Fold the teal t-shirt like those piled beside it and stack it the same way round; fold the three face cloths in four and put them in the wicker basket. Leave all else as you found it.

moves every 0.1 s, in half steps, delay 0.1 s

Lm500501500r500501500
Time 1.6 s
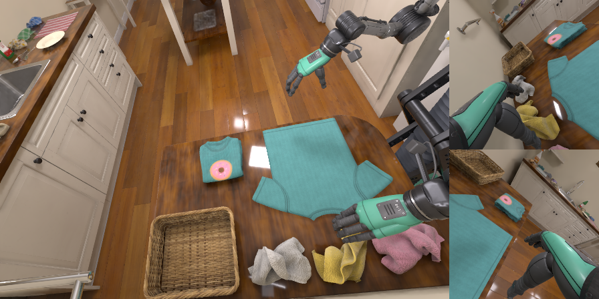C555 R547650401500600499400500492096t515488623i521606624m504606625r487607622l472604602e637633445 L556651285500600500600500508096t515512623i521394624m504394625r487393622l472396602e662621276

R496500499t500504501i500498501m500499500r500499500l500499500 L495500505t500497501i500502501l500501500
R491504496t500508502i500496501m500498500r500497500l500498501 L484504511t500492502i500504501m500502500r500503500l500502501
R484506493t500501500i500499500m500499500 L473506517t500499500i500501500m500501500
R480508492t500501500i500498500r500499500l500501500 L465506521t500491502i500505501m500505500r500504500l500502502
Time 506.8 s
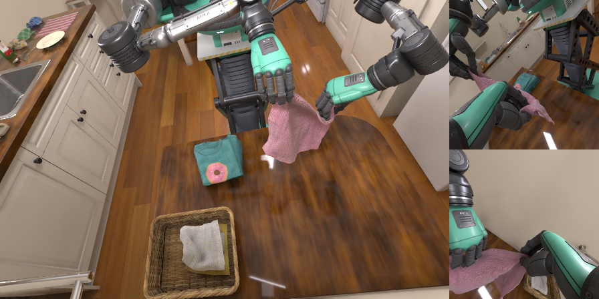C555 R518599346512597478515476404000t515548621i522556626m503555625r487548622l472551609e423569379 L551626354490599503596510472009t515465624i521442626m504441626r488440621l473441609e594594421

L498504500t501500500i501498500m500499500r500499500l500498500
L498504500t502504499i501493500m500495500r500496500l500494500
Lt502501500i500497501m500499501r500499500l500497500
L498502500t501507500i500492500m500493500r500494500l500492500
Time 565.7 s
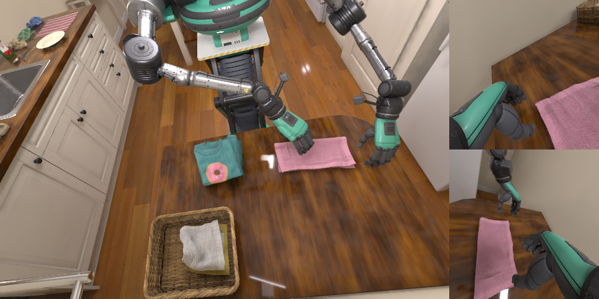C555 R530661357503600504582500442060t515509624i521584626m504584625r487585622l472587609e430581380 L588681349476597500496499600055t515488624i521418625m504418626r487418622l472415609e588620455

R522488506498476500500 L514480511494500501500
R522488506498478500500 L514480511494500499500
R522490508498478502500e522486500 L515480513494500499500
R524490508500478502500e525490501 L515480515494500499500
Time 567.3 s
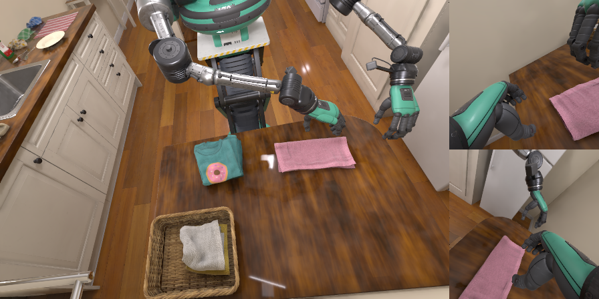C555 R550654362500600501600500502060t515509624i521584626m504584625r487585622l472587609e448588385 L599665361477596482496517598057t515489624i521418625m504417626r487417621l472415609e592614475

hold
hold
R500500502
R500504502e500514502
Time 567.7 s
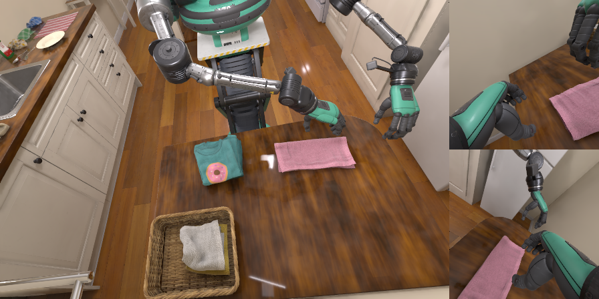C555 R549654362500600501600500502060t515509624i521584626m504584625r487585622l472587609e447588385 L599665361477596483496517598057t515489624i521418625m504417626r487417621l472415609e592614474

R500510500e499532506 L500498500e507502503
R500518498e500546508 Le509506502
R500522498e499552506 Le509512504
R500528500500500502500e499558506 Le507518505
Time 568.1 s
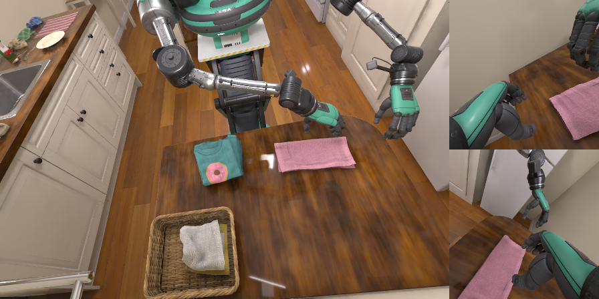C555 R550657362500600501600499502060t515509624i521584626m504584625r487585622l472587609e447594386 L599665361477596483496517598057t515489624i521418625m504417626r487417621l472415609e593614475

R500532500e499562504 Le507524505
R500536502e499562504 L500496500e509526504
R498538500e496564503 Le509528502
R500540500e498566502 L500496498e509528502
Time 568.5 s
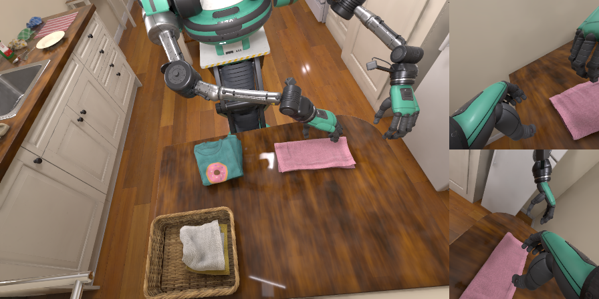C555 R550665362500600501600500502060t515509624i521584626m504584625r487585622l472587609e447607387 L599665361477596483496517598057t515489624i521418625m504417626r487417621l472415609e595619476

R500542500e498566502 Le507532503
R500540500e498564500 Le506532501
R500538500e498562500 Le506530501
R500538500e500558502 L500498500e504528501
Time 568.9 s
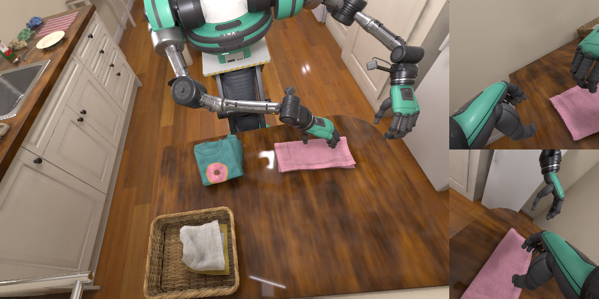C555 R550674362500600501600500502060t515509624i521584626m504584625r487585622l472587609e447621387 L599665361477596483496517598057t515489624i521418625m504417626r487417621l472415609e596625476

R500532500e500554502 Le504528499
R500528500e501548504 L500500500e502524500
R500522500e501540504 Le502520500
R500516500e501530504
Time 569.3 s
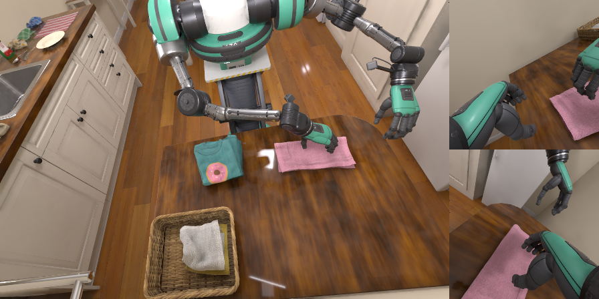C555 R550680362500600501600500502060t515509624i521584626m504584625r487585622l472587609e447632388 L599665361477596483496517598057t515489624i521418625m504417626r487417621l472415609e597631476

Re502524508
R500504502
hold
hold
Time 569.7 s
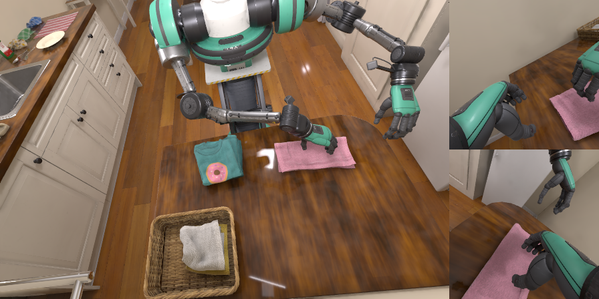C555 R550682362500600501600500502060t515509624i521584626m504584625r487585622l472587609e448637389 L599665361477596483497517598057t515489624i521418625m504417626r487417621l472415609e597633476

hold
R498506500
R498512498500502500500
R498516498e493498495
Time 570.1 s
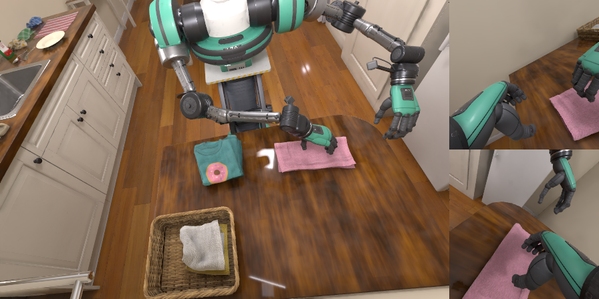C555 R550683362500600501600500502060t515509624i521584626m504584625r487585622l472587609e448637389 L599665361477596483497517598057t515489624i521418625m504417626r487417621l472415609e597633476

R498518500498502500500e493494493
R498520498e493494495
R498520498e495496497
R498522498500502498500e495498497
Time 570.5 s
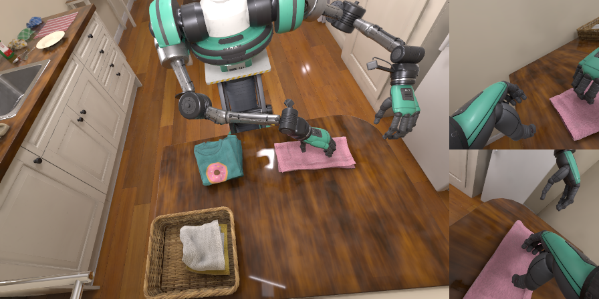C555 R549687362500600500600500501060t515509624i521584626m504584625r487585622l472587609e447637388 L599665361477596483497517598057t515489624i521418625m504417626r487417621l472415609e597633476

R500520500e495498497
R500516500e497494496
R500512498e499494494
R498506498
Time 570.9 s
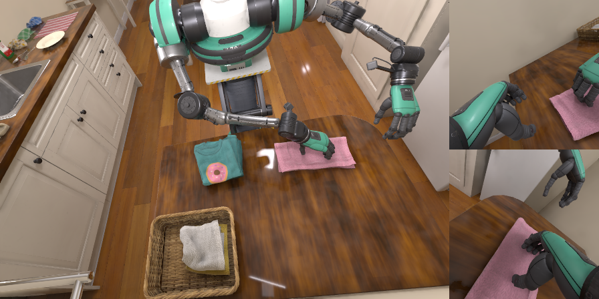C555 R549690362500600500600500500060t515509624i521584626m504584625r487585622l472587609e446636387 L599665361477596483497517598057t515489624i521418625m504417626r487417621l472415609e597633476

hold
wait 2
R500502500
R500506500
R500506500
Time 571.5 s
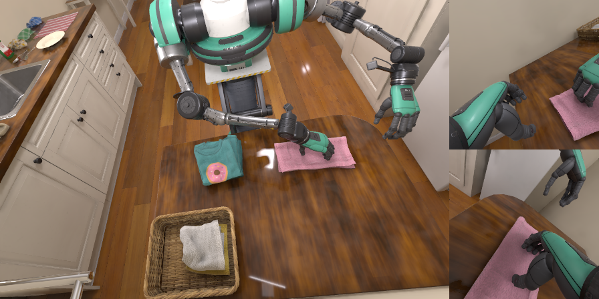C555 R549691361500600500600500500060t515509624i521584626m504584625r487585622l472587609e446636387 L599665361477596483497517598057t515489624i521418625m504417626r487417621l472415609e597633476

R500506500
R500508500
hold
hold
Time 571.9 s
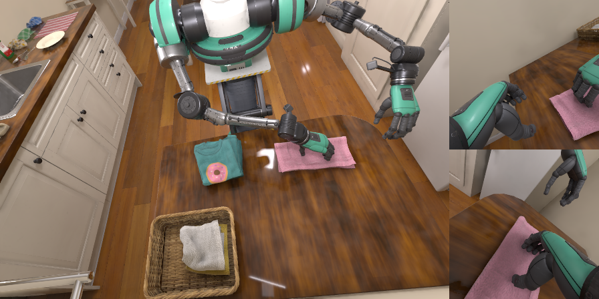C555 R549692361501600500600499500060t515509624i521584626m504584625r487585622l472587609e446636387 L599665361477596483497517598057t515489624i521418625m504417626r487417621l472415609e597633476

Rm500501500
Rt500503500i500499500m500499500r500495500l500495500
Rt501509500i500496500m500498500r500494500l500494500
R498506500t501515499i500493500m500496500
Rt501516499i499492500m500495500r500497500l500498500
Rt501518497i499489499m500493499r500496500l500497500
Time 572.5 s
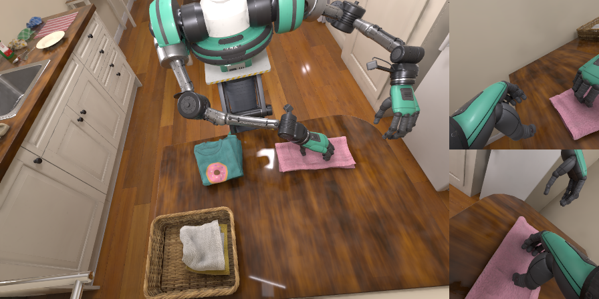C555 R549692361501600500600499500053t515515624i521582626m504583625r487580622l472581609e446636387 L599665361477596483497517598057t515489624i521418625m504417626r487417621l472415609e597633476

R498508500t501511498m500493499r500494500l500494500
Rt500505499i500494499l500495500
Rt500495501i501500500m500499501r500499500l500499500
Rt499488502i501503500m500502501r500504500l500504500
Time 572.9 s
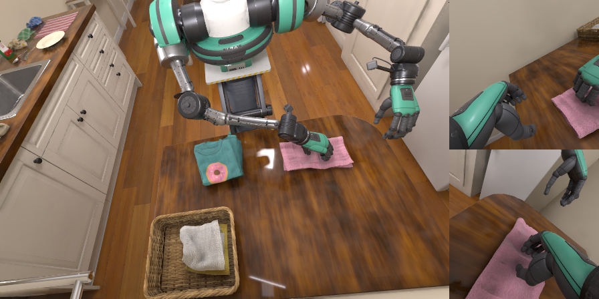C555 R549692361501600500600499500030t516529622i520574625m504575624r487574622l472576609e446636387 L599665361477596483497517598057t515489624i521418625m504417626r487417621l472415609e597633476

Rt499487502i500505501m500503501
Rt499487502i500505501m500504501
Rt500490501i500505501
Rt500491501
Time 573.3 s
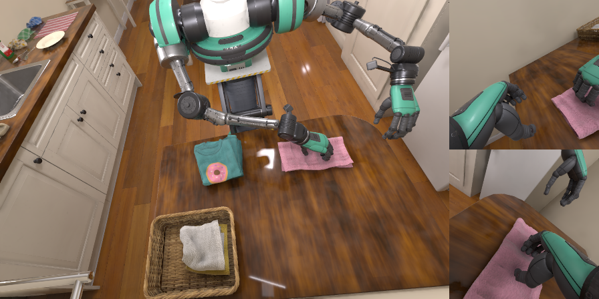C555 R549692361501600500600499500042t515519624i521576625m504577625r487578622l472580609e446636387 L599665361477596483497517598057t515489624i521418625m504417626r487417621l472415609e597633476

Rt500493500i500504500
Rt500502500i500499500m500500501r500496500l501496500
R498506498t501510499i500496500m500498500r500494500l501494500
Rt501517498i500492499m500497499
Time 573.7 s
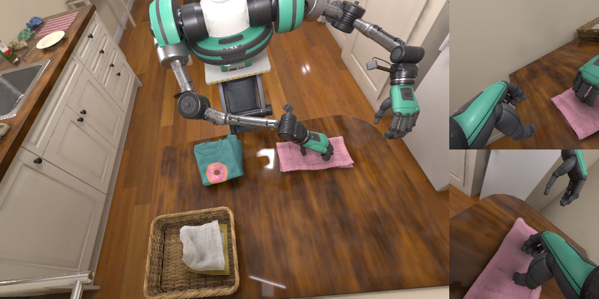C555 R549692361501600500600499500049t515514625i521578625m504578625r487577622l472579609e446636387 L599665361477596483497517598057t515489624i521418625m504417626r487417621l472415609e597633476

Rt502522496i500489498m500495499l500497500
Rt502521495i500488498m500494499r500497500l500498500
R498506500t501511498i500492499m500495500r500496500l500497500
Rt500504500m500495500r500495500l500495500
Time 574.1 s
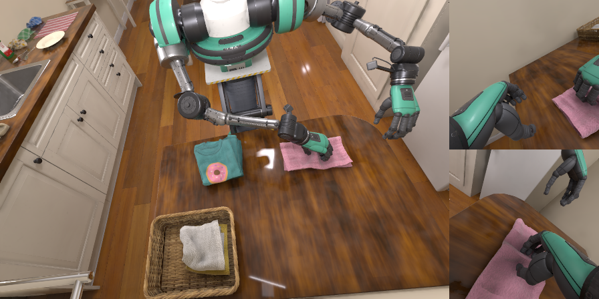C555 R549692361501600500600499500022t516534621i521568624m504573624r487572622l473574609e446636387 L599665361477596483496517598057t515489624i521418625m504417626r487417621l472415609e597633476

R498506500t499498501r500495500l500495500
Rt499496501i500499500r500496500l500495500
Rt499495502i500499501r500497500l500496500
Rt499495502i500500501l500498500
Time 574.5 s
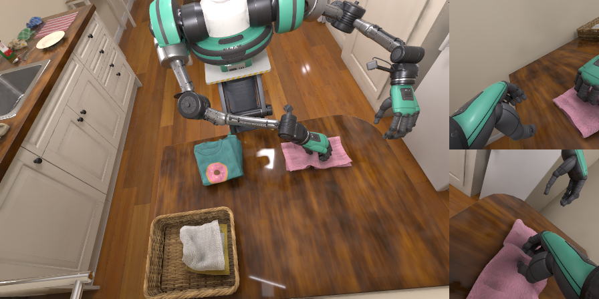C555 R549692361501600500600499500016t516536622i521566624m504569624r487566622l473568609e446636387 L599665361477596483497517598057t515489624i521418625m504417626r487417621l472415609e597633476

R498508500t499494502i500502501m500500501r500501500l500502500
Rt499492502i500504501r500504500l500505500
Rt499491502r500505500l500506500
Rt500491502i501505501l500504500
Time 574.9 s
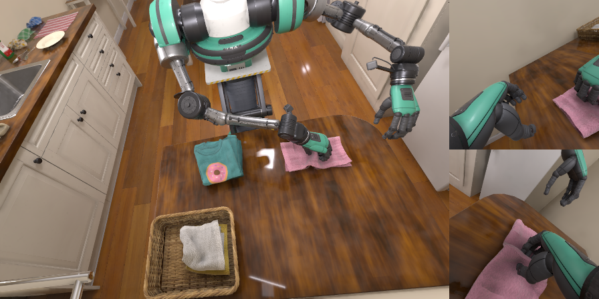C555 R549692361501600500600499500021t515531623i521565625m504569625r487567622l473569609e446636387 L599665361477596483497517598057t515489624i521418625m504417626r487417621l472415609e597633476

Rt500491501i501505501m500501501
Rt500491501i501506501
hold
Rt500493501i500506501
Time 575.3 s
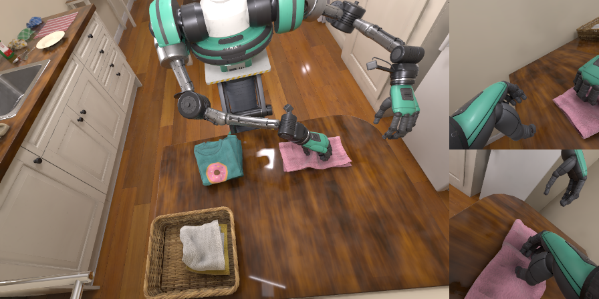C555 R549692361501600500600499500028t515525624i521568625m504569625r487569622l473572609e446636387 L599665361477596483497517598057t515489624i521418625m504417626r487417621l472415609e597633476

hold
Rt500501500i500501500m500499500r500496500l500496500
R496508499t501508498i500496499m500498499r500494500l500493500
Rt501515497i500493499m500496499l500494500
Rt502518495i500491498m500495498
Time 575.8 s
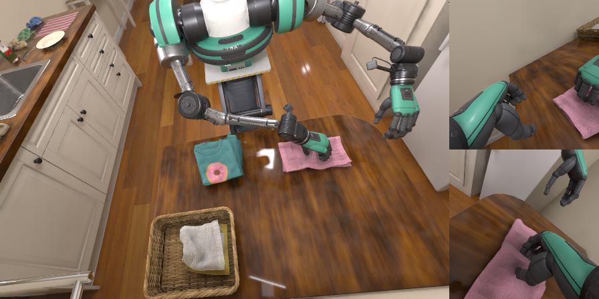C555 R549692361501600500600499500027t515526624i521568625m504569625r487565622l472567609e446636387 L599665361477596483497517598057t515489624i521418625m504417626r487417621l472415609e597633476

R498506500t502520494i499490498m500494499
Rt502518494i499489497m500494499r500498500l500498500
R498506500t502520492i499487496m500493498
Rt502518493r500497500l500497500
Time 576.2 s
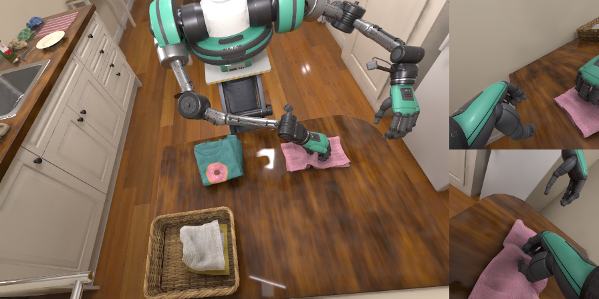C555 R549692361501600500600499500009t516539621i521562624m504564624r487563622l472565609e446636387 L599665361477596483497517598057t515489624i521418625m504417626r487417621l472415609e597633476

Rt503521491i500485496m501492498r500497500l500497500
R498508498
Rt503524488i500483494m501491498r500498500l500498500
R498508500t503525488i499482494m500490497r500497500l500497500
Rt503527486i499481493m500490497
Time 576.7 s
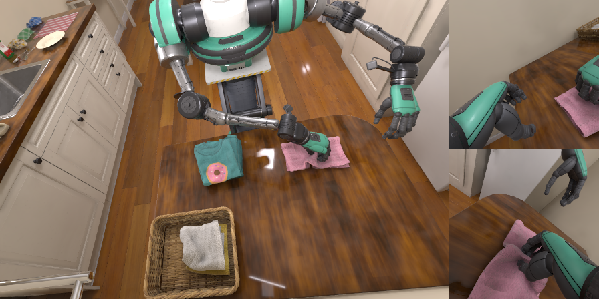C555 R549692361501600500600499500007t516540622i522561625m504562625r487559622l472561609e446636387 L599665361477596483497517598057t515489624i521418625m504417626r487417621l472415609e597633476

Rt503528486r500497500
Rt503529485i499480492m500489496l500498500
R498506500r500498500
Rm500489496l500498500
R498508500t503530485i497480492m501489496r500498500
hold
Rt503530484m501489495
R498506500t503530484i498479491m500488495r500498499l500499500
hold
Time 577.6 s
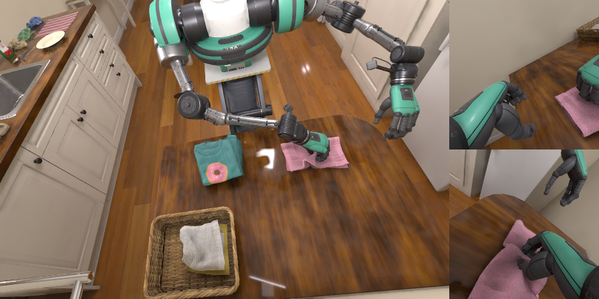C555 R549692362501600500600499500006t516540622i521561625m504561625r487555622l472556609e446636387 L599665361477596483497517598057t515489624i521418625m504417626r487417621l472415609e597633476

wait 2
R500498498
R498496498e497488493
R498492498t504531484e495484487
R498486498e495482487
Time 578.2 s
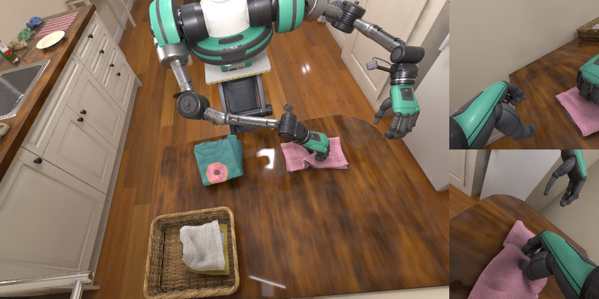C555 R549691361500600500600500500005t516540622i521561625m503560625r487554622l472556609e446635387 L599665361477596483497517598057t515489624i521418625m504417626r487417621l472415609e597633476

R500482500i499478491e496482489
R500476500l501499500e498480488
R500476502m501488495r501498500e495480487
R500476500e497480486
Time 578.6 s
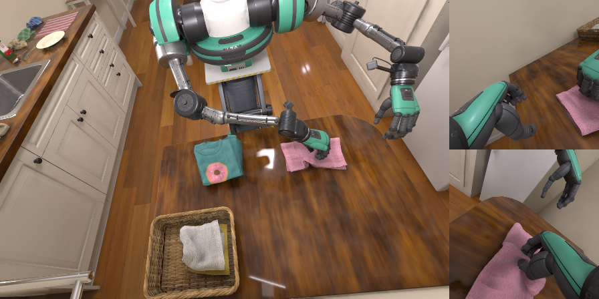C555 R549687361500600500600500500005t516540623i522561626m503560625r487554622l472555609e445631384 L599665361477596483497517598057t515489624i521418625m504417626r487417621l472415609e597633476

R500474500t504531483i498477491e498478488
R500472500e498476488
R500470500500502502500m501488495e498476488
R498470500t505532483l500499500e498478488
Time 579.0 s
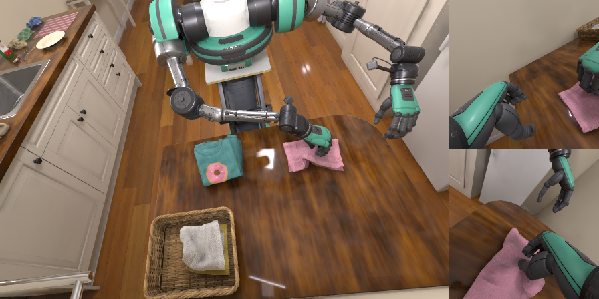C555 R549682361500600500600500500005t514540623i517560626m503559625r488553622l473555609e444627381 L599665361477596483497517598057t515489624i521418625m504417626r487417621l472415609e597633476

R498470500e496480491
R500470500e497482493
R500470500m501488495r500499500e498476490
R500470500e498468488
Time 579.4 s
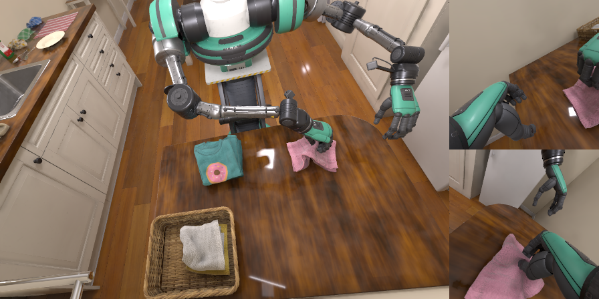C555 R549676361500600500600500499005t514540623i516560626m503559625r488553622l473554609e443622379 L599665361477596483497517598057t515489624i521418625m504417626r487417621l472415609e597633476

R500470500e498472488
R500470500i504477491m502488495e498480492
R500472500
R500470500
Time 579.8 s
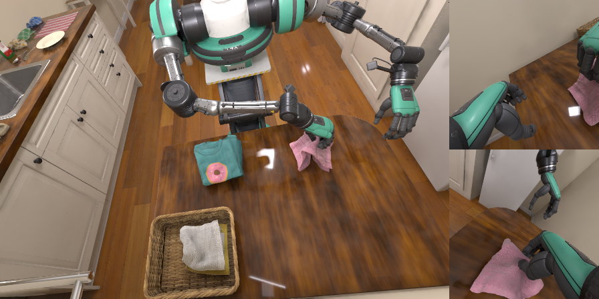C555 R549669361499600500600501499005t515540623i517560626m503559626r488553622l473554609e443617377 L599665361477596483496517598057t515489624i521418625m504417626r487417621l472415609e597634476

R498474502t505533482r500499500
R500474500i501477490
R500476500
R500478500
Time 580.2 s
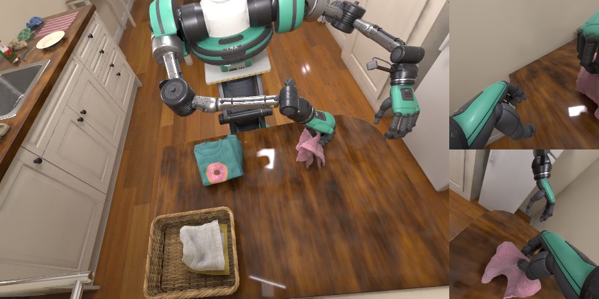C555 R549664361499600500600501499005t516539623i520560626m504559626r488553622l473554609e442614376 L599665361477596483497517598057t515489624i521418625m504417626r487417621l472415609e597634476

R500480500r500499499l500499500
R500482500
R500484500
R500486500
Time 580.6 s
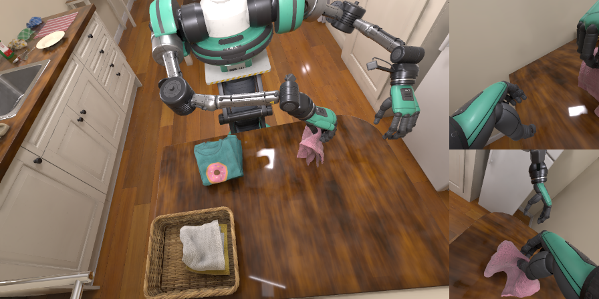C555 R549660361499600500600501499005t517539623i521560626m504559626r487552622l473553609e442613376 L599665361477596483497517598057t515489624i521418625m504417626r487417621l472415609e597634476

hold
hold
hold
hold
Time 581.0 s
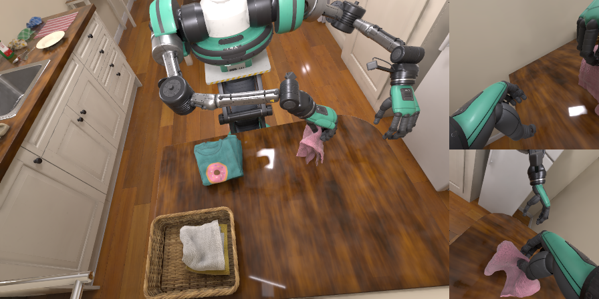C555 R549659361499600500600501499005t517539623i521560626m504559626r487552622l473553609e443612376 L599665361477596483497517598057t515489624i521418625m504417626r487417621l472415609e597634476

hold
hold
hold
hold
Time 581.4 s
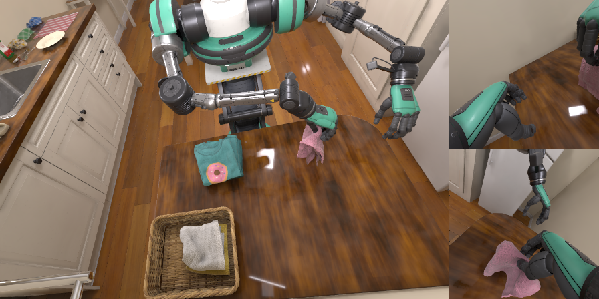C555 R549659361499600500600501499005t517539623i521560626m504559626r487552622l473553609e443612376 L599665361477596483497517598057t515489624i521418625m504417626r487417621l472415609e597634476

hold
hold
hold
R495494495500504500500
